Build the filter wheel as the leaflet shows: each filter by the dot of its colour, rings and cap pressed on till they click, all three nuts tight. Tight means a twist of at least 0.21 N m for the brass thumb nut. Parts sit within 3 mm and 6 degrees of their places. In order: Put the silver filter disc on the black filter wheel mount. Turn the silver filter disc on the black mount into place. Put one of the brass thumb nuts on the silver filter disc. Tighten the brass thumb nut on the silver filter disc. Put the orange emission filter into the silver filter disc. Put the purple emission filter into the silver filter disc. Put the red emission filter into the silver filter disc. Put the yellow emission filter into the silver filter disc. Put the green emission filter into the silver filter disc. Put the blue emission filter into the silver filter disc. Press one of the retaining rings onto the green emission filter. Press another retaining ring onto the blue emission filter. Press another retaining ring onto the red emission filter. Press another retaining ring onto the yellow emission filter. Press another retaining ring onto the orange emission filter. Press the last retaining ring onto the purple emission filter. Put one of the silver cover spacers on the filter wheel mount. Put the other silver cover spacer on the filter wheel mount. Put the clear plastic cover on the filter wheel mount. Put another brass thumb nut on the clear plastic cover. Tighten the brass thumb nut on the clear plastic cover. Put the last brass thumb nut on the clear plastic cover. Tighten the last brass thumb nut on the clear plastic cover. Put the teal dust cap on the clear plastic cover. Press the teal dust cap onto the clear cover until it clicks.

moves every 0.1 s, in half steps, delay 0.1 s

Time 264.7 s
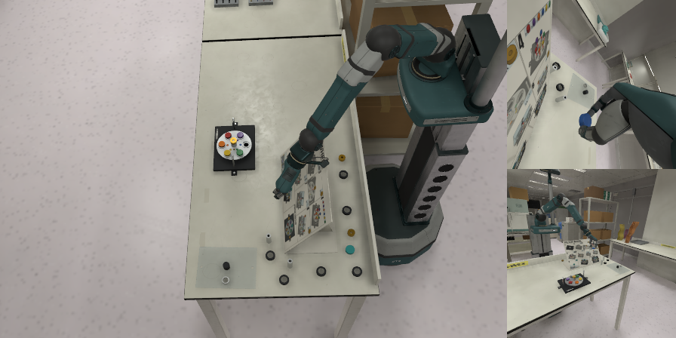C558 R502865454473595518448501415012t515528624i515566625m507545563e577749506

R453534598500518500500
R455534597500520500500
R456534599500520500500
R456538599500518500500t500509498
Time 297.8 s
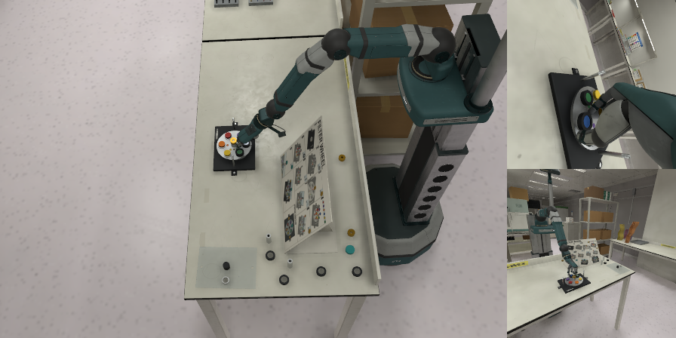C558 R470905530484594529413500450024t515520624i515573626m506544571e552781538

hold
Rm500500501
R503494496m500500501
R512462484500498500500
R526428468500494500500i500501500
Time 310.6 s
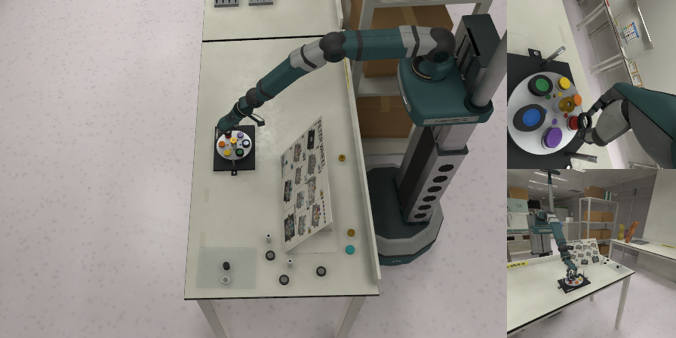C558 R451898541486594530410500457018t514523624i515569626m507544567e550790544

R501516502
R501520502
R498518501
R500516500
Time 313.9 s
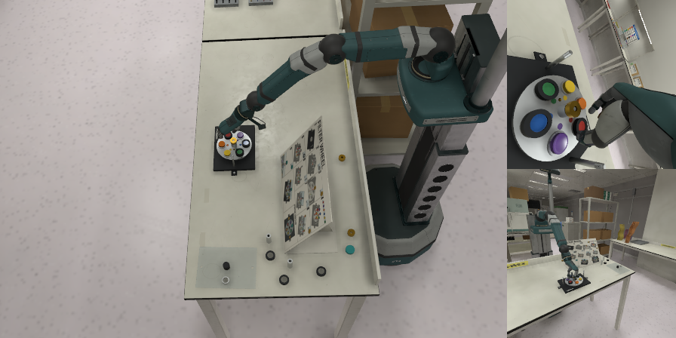C558 R453897535485594529411500454025t515519624i515575626m506544574e551785540

R531456401500484496500
R532458400501484497500t501498500i500502500
R532458400501484497500t500499500
R532458399501484497500t500499500
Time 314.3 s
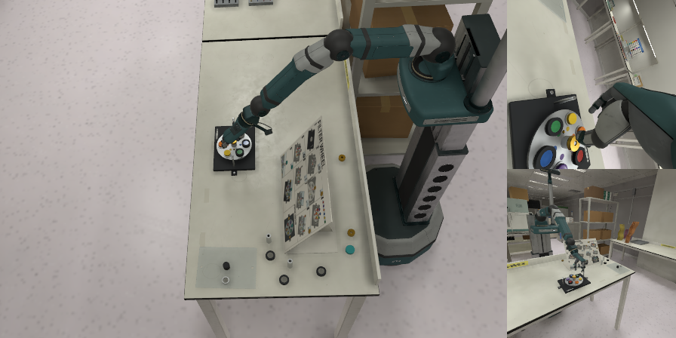C558 R458888518483595528417501445026t515518624i515575625m506544574e553777533

R531458397501484497500
R529458398501482497500t500499500
R528458396501482497500
R525460395500482500500
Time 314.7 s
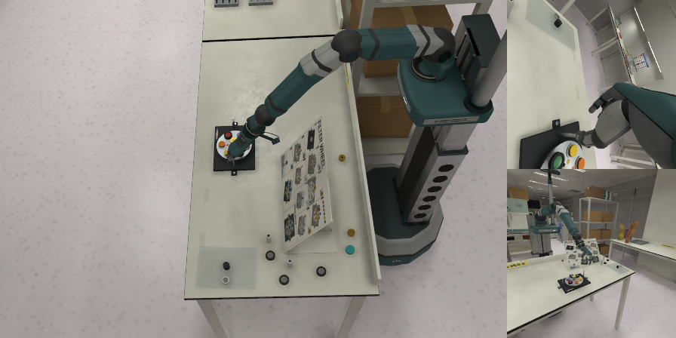C558 R464879497481595526424503435028t515517624i515577626m506544574e558770524

R523462396500484500500
R522460395500484500500
R521460395500482500500
R520462394499482503500
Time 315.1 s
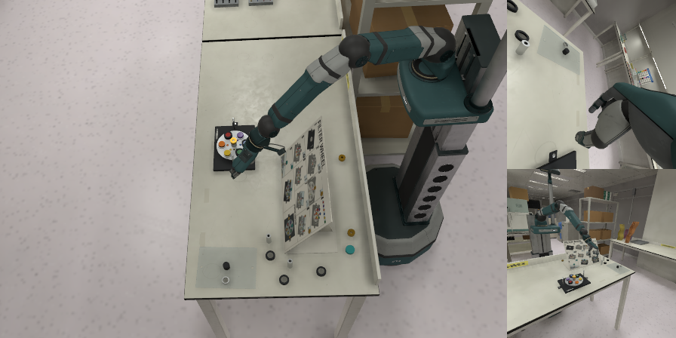C558 R469871475478595524433504426028t515517624i515577626m506544574e562767515

R520464394499484503500
R520464394499484503500
R521464395499484503500
R525466395500482504500
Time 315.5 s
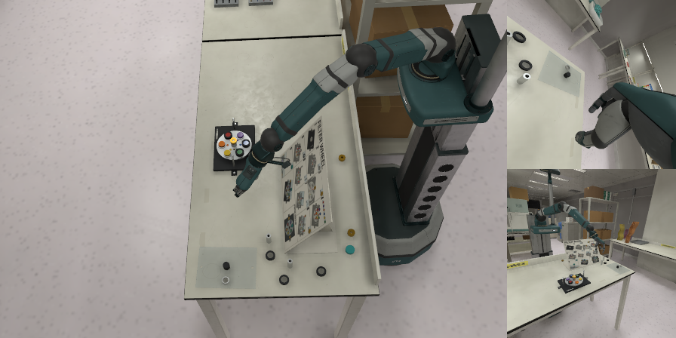C558 R472863453474594521443503418028t515517624i515577626m506544574e566769506

R538470398500482504500
R549476401498482505500
R564484408498480505500
R576492418499480507500
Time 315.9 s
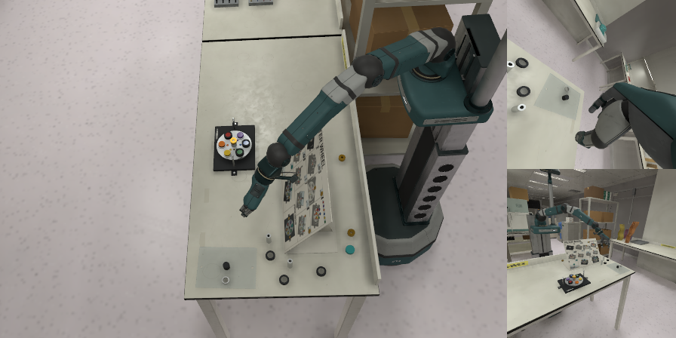C558 R480856429468593517455501411028t515517624i515577626m506544574e572771496

R588498427499478507500
R595504437499478507500
R599512444499480507500
R602514449499480507500
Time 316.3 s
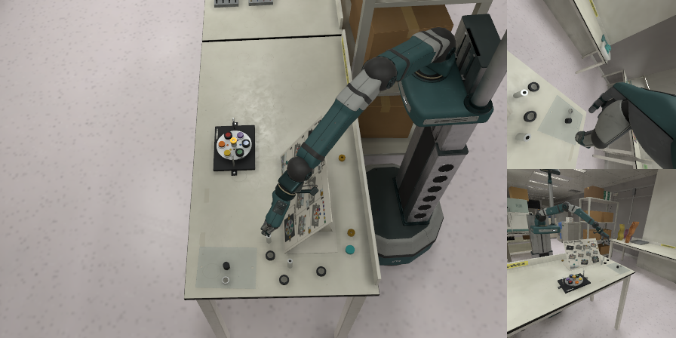C558 R495856415462592512468499405028t515517624i515577626m506544574e578766492

R603514451499478507500
R603514451499478507500
R601514452498478505500
R601514452498478505500
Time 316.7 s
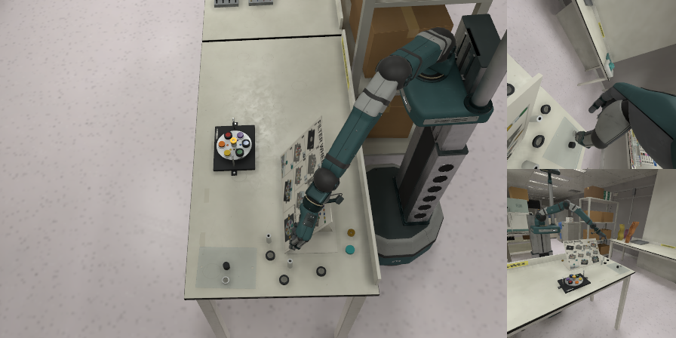C558 R516859404455589505484497401028t515517624i515577626m506544574e586761487

R603514451498478508500
R603516451497478506500
R604518453497478506500
R600524455499478507500
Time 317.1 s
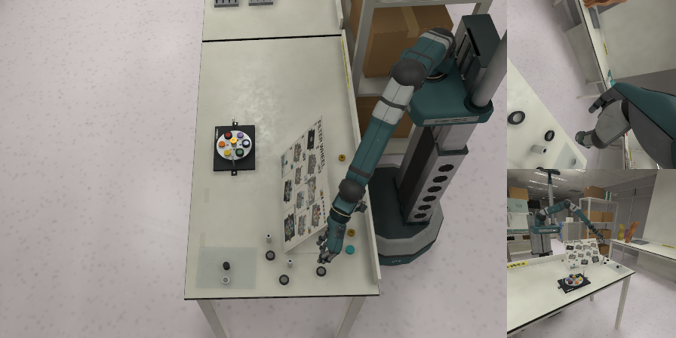C558 R539862392450586495502495400028t515517624i515577626m506544574e597759481

R587546464499480507500
R565570478500484504500
R519584501501494502500
R477590521503504501500
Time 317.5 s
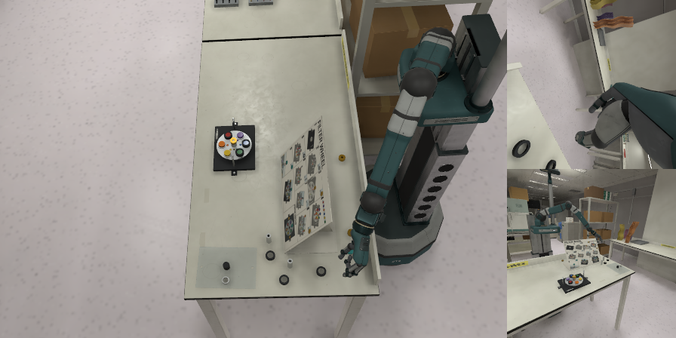C558 R554873385447584488515495401028t515517624i515577626m506544574e600767475

R451588536504508498500
R442584540505510497500
R441582539505512497500
R448580535504510498500
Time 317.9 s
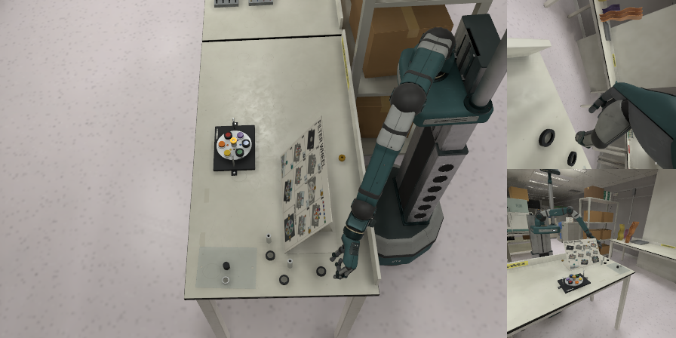C558 R544892393448585494508499400028t515517624i515577626m506544574e593780475

R469552523502506499500
R488518511
hold
hold
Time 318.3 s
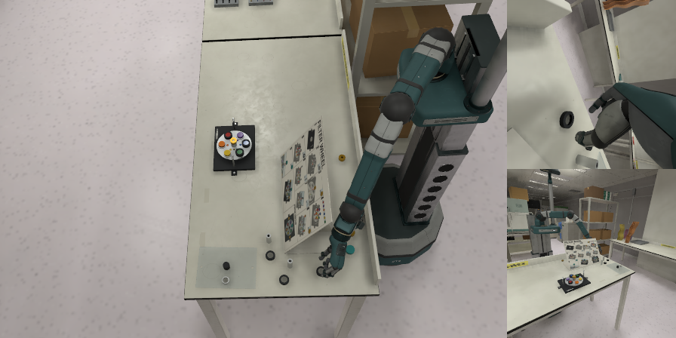C558 R539901397448586497505500400028t515517624i515577626m506544574e591786475

hold
hold
hold
hold
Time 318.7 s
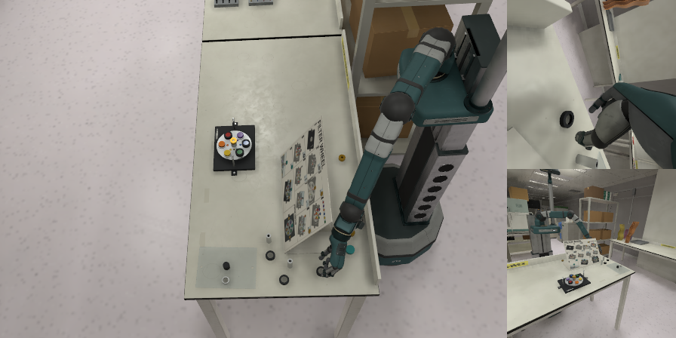C558 R539901397448586497505500400028t515517624i515577626m506544574e591786475

R499528498
R498552496
R499554498
R500538500
